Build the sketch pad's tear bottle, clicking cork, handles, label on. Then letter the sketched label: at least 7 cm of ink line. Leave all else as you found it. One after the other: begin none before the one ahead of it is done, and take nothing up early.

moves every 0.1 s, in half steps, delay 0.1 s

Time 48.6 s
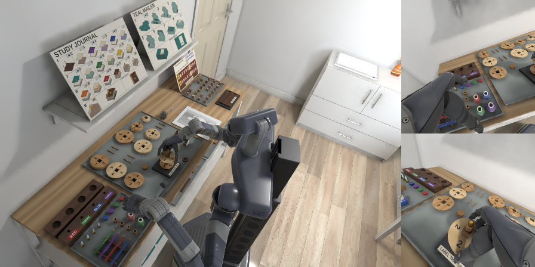C545 R500805503490592461403499522061t515493624i515594625m506545563r490543556l478542551e576806560 L478777410513594532592500462096t515512623i521394624m504394625r487393622l472396602e544762332

R503544500e535526475
R501534501
R501522501
hold
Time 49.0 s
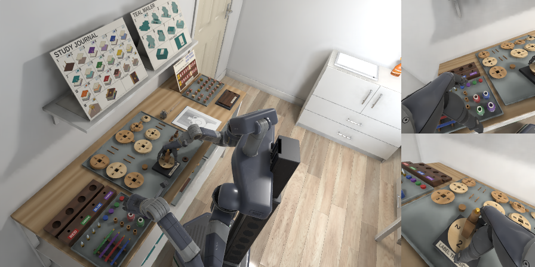C545 R500814503490592461403499522061t515493624i515594625m506545563r490543556l478542551e584812555 L478777410513594532592500462096t515512623i521394624m504394625r487393622l472396602e544762332

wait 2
R503500500t501507502i500493501
Rt499500500i500499500
Rt500499500i500502500
Rt500498500i500503500
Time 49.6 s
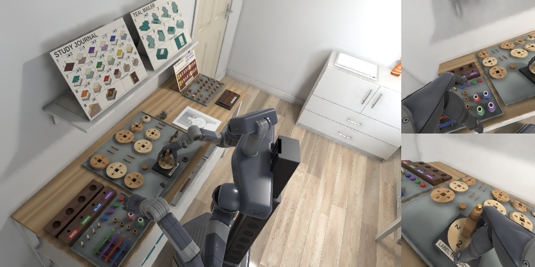C545 R500816503490592461403499522063t515491624i515595625m506545563r490543556l478542551e585813554 L478777410513594532592500462096t515512623i521394624m504394625r487393622l472396602e544761332

Rt500497499i500504500
Rt500496499i500507499m500499503r500499502l500499501
Rt500498499m500499506r500498506l501498505
Rt500501500r500499505l500499503
Rm500500506r500499503l501498506
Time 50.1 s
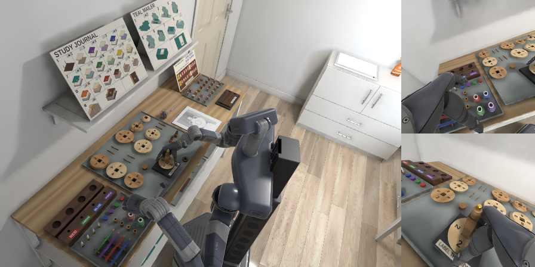C545 R500816503490592461403499522070t515488623i515603624m506544566r490542558l478541552e585813554 L478777410513594532592500462096t515512623i521394624m504394625r487393622l472396602e544762332

Rm500500506r500499505
hold
Rr500500504l500500502
Rm500500501
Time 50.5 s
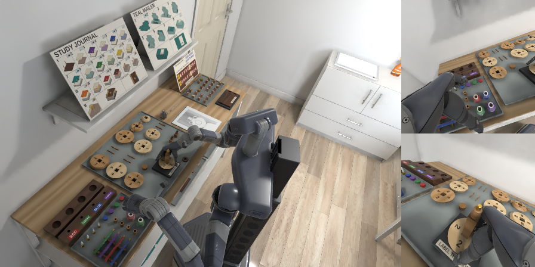C545 R500816503490592461403499522069t515490623i515604624m506543573r490540564l479539558e585813554 L478777410513594532592500462096t515512623i521394624m504394625r487393622l472396602e544762332

Rl500500501
hold
Rr500500501
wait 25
Li499500500m500504500
Li498500500m500524497r500516501l500505502
Li496500500m501551480r500544493l502529507
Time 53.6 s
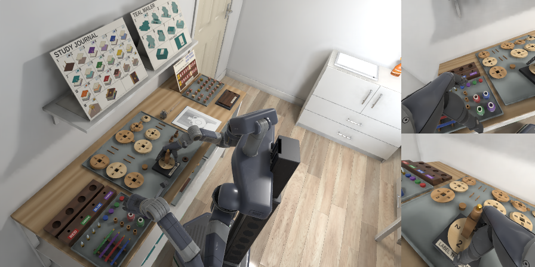C545 R500816503490592461403499522069t515490623i515604624m506543574r490540566l479539559e585813554 L478777410513594532592500462096t515512623i521394624m504396625r487393622l472396602e544762332

Li495500500m502556456r502563465l506558492
Lm502536456r503550448l507559464
Lm501514472r502522456l505535455
Lr501504479l501508466
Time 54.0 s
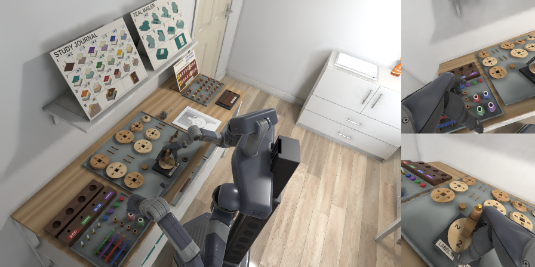C545 R500816503490592461403499522069t515490623i515604624m506543574r490540566l479539559e585813554 L478777410513594532592500462072t515512623i516396624m506455582r490460581l479460585e544762332

Lm500501495l500500485
Lr500500498l501500495
Lr500500496l501500497
Lr500500498
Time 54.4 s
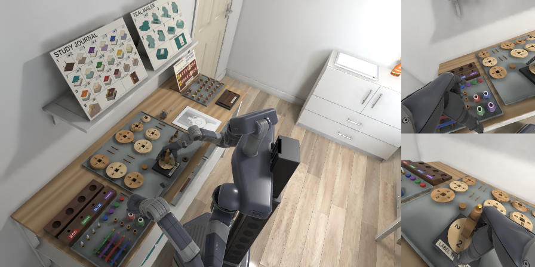C545 R500816503490592461403499522069t515490623i515604624m506543574r490540566l479539559e585813554 L478777410513594532592500462071t515512623i515396624m506456575r490460570l479461561e544762332

Lr500500498l500500499
Lr500500498
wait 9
R501482501 Lt500494501i500505501
R501460501 Lt500489501
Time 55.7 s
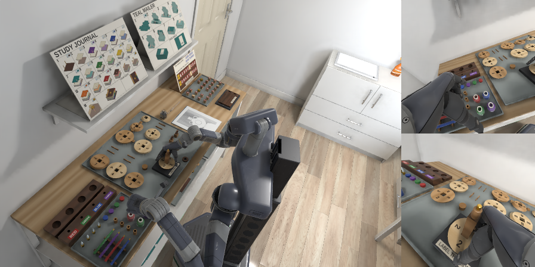C545 R500816503490592461403499522069t515490623i515604624m506543574r490540566l479539559e585813554 L478777410513594532592500462071t515512623i515396624m506456575r490460566l479461559e544762332

R501434501 Lt500492501i500505501
R500416500e429444544 Lt500495500i500500499
R498408496500502500500e420434544 L500498506
R494414492499506501500e422434530 L495498517500502500500
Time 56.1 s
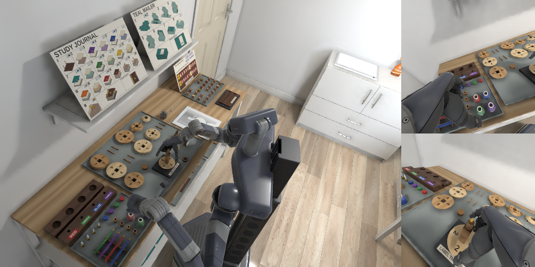C545 R500803503490592461403499523069t515490623i515604624m506543574r490540566l479539559e574806561 L478777410513594532592500462056t515503624i516406627m506456575r490460566l479461559e544762332

R478442483495514503500e430452509 L483500543500506500500
R463474472492522503500 L470500570500510500500
R453492466490526505500 L462498587500512500500t500495501m500500499
R448498462492528506500 L460498593501512501500t500475500i500516501m500500497r500499498l500500498e412474544
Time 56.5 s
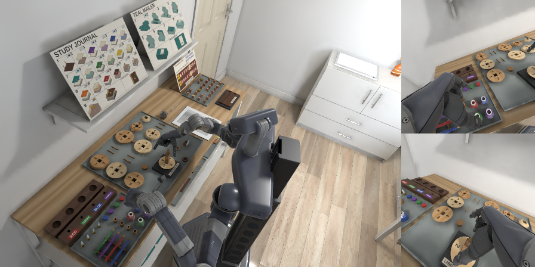C545 R495790499485590460405498532069t515490623i515604624m506543574r490540566l479539559e558795563 L474777419515594531591499458055t515502624i516407627m506456575r490460566l479461559e535759335

R448502462492530506500 L461500594500512503500t500501500i500496498m500500499r500499500l500500501
R453504463490528505500 L465506590500512503500m500500501l500500501
R457512464490526505500 L468518584501510501500t500514499r500500501l500500501
R461524468492524506500e474504466 L470534575501510501500m500500501
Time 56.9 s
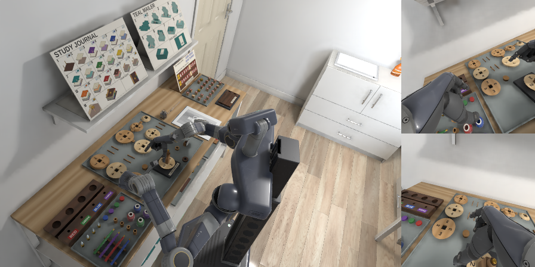C545 R482790491473587458415498552069t515490623i515604624m506543574r490540566l479539559e544793556 L465777439518594529586500449046t515496625i516412628m506456573r490459566l479461560e516755346

R467536473493520505500 L472552564500508500500
R472544477495518503500 L478568555501506501500i500494498
R475552480496516504500 L481580548501506501500t500477500i500515501m500500498r500500499l500500499e476538532
R476556481496514504500 L483586543500506503500t502454495i502539498m500500497r500500497l501500497
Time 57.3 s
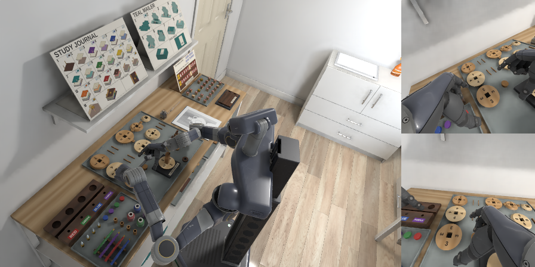C545 R474797485464584459424499565069t515490623i515604624m506543574r490540566l479539559e540796549 L459789454520594528583500444054t515501624i516407627m506456574r490459566l478461560e506760357

R481556483496512502500 L485586540500506503500t504442486i504554489m500500497
R482552484496510502500e505520483 L486580536t500520500i499480497m500500501r500500501l500500501
R487538488497508503500 L489560528500502500500t498516503i497484498l500500502
R493524493499506501500 L494538519500502500500t498528504i497475500
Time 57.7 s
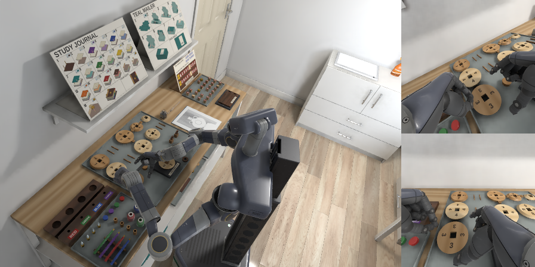C545 R469810481458582460431500572069t515490623i515604624m506543574r490540566l479539559e542802544 L455807463520594528580500440000t517459620i519446626m506456572r490460564l479461557e502769364

R498512496 L498516509t499514499i498488498m500500501r500500501
Lt500520499i500480499
L503498500t500516500
hold
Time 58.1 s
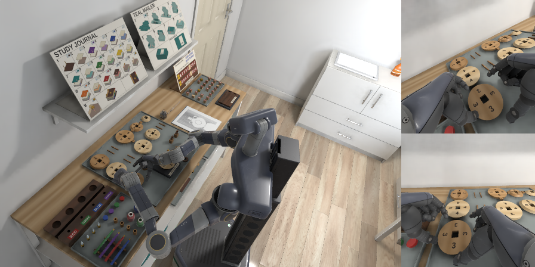C545 R467813480457581461433500574069t515490623i515604624m506543574r490540566l479539559e542803543 L453813466521594527579500439042t515492625i515414626m506456574r490460566l479461559e501772366

R501498501 Li500497500
hold
hold
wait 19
R501512501t500509501i500491501 L503512500e500500500
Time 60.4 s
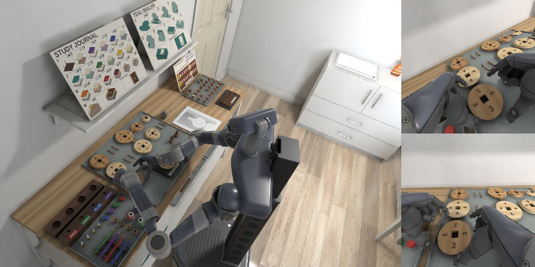C545 R467813480457581461433500574069t515490623i515604624m506543574r490540566l479539559e542803543 L454813466521594528580500439056t515501625i515405625m506456574r490460566l479461559e501772366

R501524501499500501500t500509502i500492502r500500499 L503528500
R501532501t500506501i500495501r499500500 L500536500
R501534501t500504501i500497501 L500536500
R501530501t500508501i500492501m500500498r500500498l500500499 L501530501
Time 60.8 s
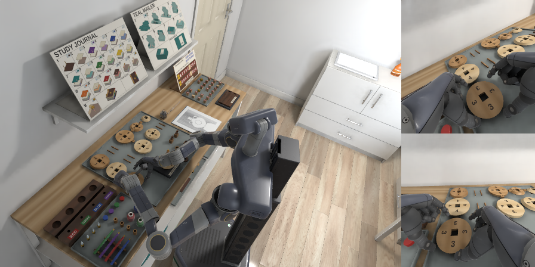C545 R467818480456581461433500574057t515497625i515596626m506543574r490540566l479539559e545806543 L453818466521594528580500439056t515501625i515405625m506456574r490460566l479461559e502774366

R501522501t500501500i500501500m500500501r501500500l501500500e509504502 L503520500
Rt500504500i500497500m500500499r500500499l500500499 L503510500
Rt500497499i500503499m500500501r500500501l500500501
Rt500504500i500495500m500500499r500500499l500500499
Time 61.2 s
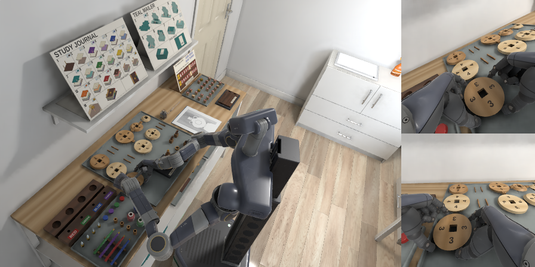C545 R467823480456581461433500574052t515501625i515594626m506543574r490540565l479539559e547807543 L453823466521594528580500439056t515501625i515405625m506456574r490460566l479461559e502777367

Rt500496499i500503499m500500501r500500501l500500501
hold
hold
Rt500505500i500496500 Lt501496500i500505500
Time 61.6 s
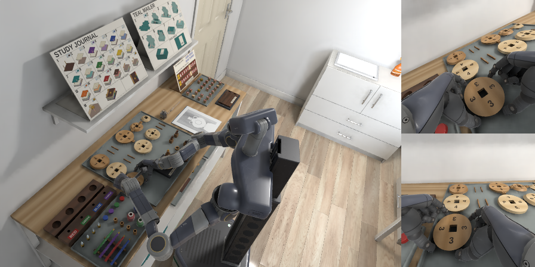C545 R467823480456581460433500574054t515499624i515594625m506543574r490540566l478539560e547807543 L453823466521594528580500439056t515501625i515405625m506456574r490460566l479461559e502777367

hold
Rt500506500i500495500 Lt500496500i500505500
Rt500501500i500499500 Lt500496500i500504500
Rt500504500i500497500m500500499r500500499l501500499 Lt500498500
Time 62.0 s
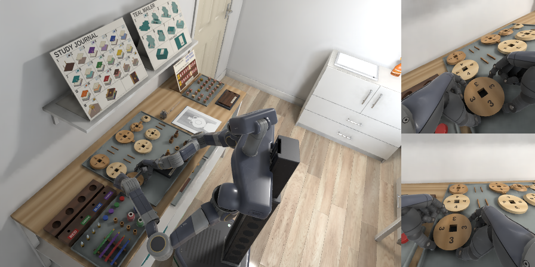C545 R467823480456581460433500574047t515504624i515590626m506543574r490540566l478539560e547807543 L453823466521594528580500439049t515497625i515410625m506456574r490460566l479461559e502777367

Ri500497500m500500497r500500497l501500498 Lt500497500i500504500m500500498r500500498l500500499
Rl501500497 Li500504500m500500497r500500497l500500498
Rt500504500i500497500m500500497 Lt500497500
Rt501504500i500497500r500501498l500501498 Lt500497500i500504500m500500498l500499498
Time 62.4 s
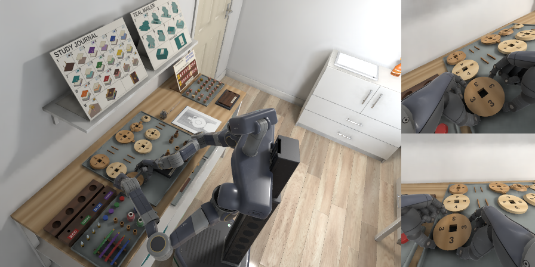C545 R467823480457581461433500574044t514506624i515588625m506544572r490540564l479539557e547807543 L453823465521594528580500439045t515495625i515413625m506456572r490460564l478461558e502777367

Lt500497500r500499499
hold
Rl500500501 Ll501500500
Rm500500501r500500501
Lr500501501
Lm500500501l500500501
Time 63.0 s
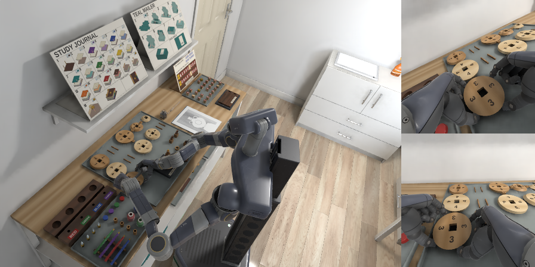C545 R467823480457581460432500574041t515509624i515586625m506544571r490541563l479540557e547807543 L453823465521594528580500439041t515492624i515415625m506456571r490459563l479460557e502777367

Rt501501500m500500501r500500501
hold
Rl500499501 Lm500500501
hold
Li500501500r500500501
Ll500501501
R500490500 L503490503
R501474501 L503474503t501500500
R507452504 L507452504e492474500
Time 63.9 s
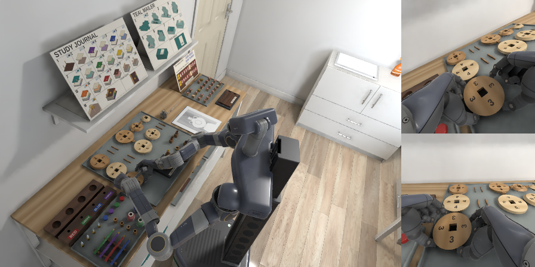C545 R467822480456581461433500574041t515508624i515586625m506543572r490541564l478539558e547807543 L453822466521594528580500440041t514492624i514415625m506456572r490460564l478461558e502777367

R516434509 L516432509e487460502
R528422517500502500500 L528420517500502500500t500499500i501502500e487456502
R538416526t500502500 L540418528e486454506
R544416532 L546418533499502499500
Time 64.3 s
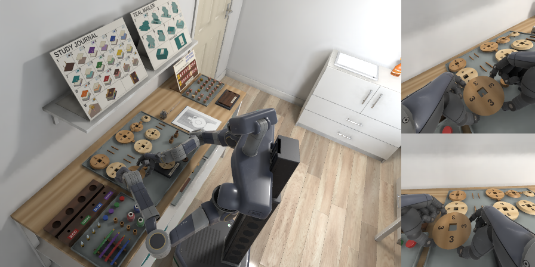C545 R470809482456581461433500574041t515508624i515586625m506543572r490541564l478539558e543803545 L456809468521594528579501439041t515492624i515415625m506456572r490460564l478461558e500769366

R547418534499502499500e485468519 L549418536
R550422534e485466519 L552422535500502500500
R553428537e490470518 L553430537500502500500
R557442541500502500500e500464530 L557442541
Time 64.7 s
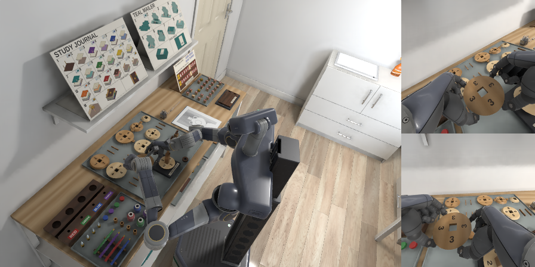C545 R480791489456581461434501575041t514509624i515586625m506543572r490541564l478539558e540796548 L466791475521594527579500438041t515492624i515416625m506456572r490460564l478461558e497758370

R563456543t501501500e514450553 L563456546499504499500
R571470550499502499500e536444570 L569472551
R577486555500504497500e560448580 L577484555501504499500
R577500552e581458575 L574498553
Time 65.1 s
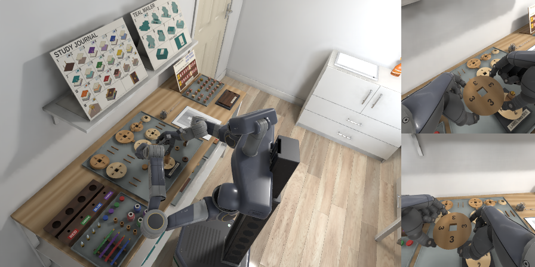C545 R494781499456581461435501576041t514509624i515586625m506543572r490541564l478539558e543787559 L480782485522594526578499437041t515492624i515416625m506456572r490460564l478461558e494750378

R568510544e594470566 L566510546499502499500
R547518531499502499500e588480549 L547518531499502499500
R524520516e560490527 L525524514
R506514503e527498508 L509520502
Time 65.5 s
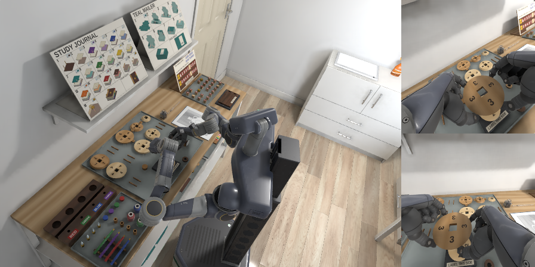C545 R508783509455581462436501577041t514509624i515585625m506543572r490541564l478539558e561780573 L494783495523594525577498436040t515492624i515416625m506456572r490460564l478461558e491747387

hold
Lt500502500i500497500m500500502r500500502l501500501
Li500496501
L503500500
